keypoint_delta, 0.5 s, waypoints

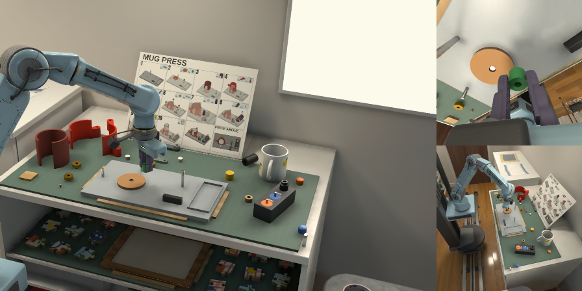R -168 802 1412, -1 100 0, 68 0 -73, 20. Base. Camera 1762, 2 46 89, 100 -5 0

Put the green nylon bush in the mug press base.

R603488514514501487487501516
